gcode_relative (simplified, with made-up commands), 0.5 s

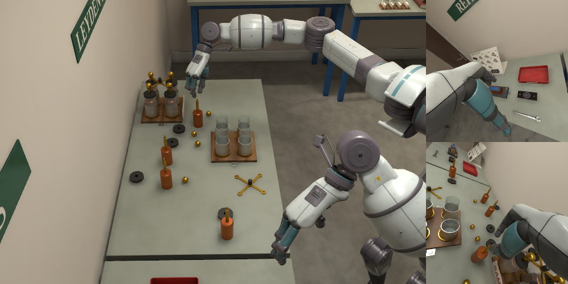R 418 -934 185, 8 2 -100, 96 28 8, 10, tips 21 37 153, 23 79 155, 8 55 93. L 777 -31 401, 0 0 -100, -100 0 0, 119, tips 22 14 152, 30 -130 154, 6 -130 154. Base. Camera 1322 352 1243, -46 -60 -65, -79 62 -1

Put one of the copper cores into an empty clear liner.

T1 G91 G1 X0.5 Y-3.4 Z-4.4 A0.2 B0.1 C-0.4 S10.3
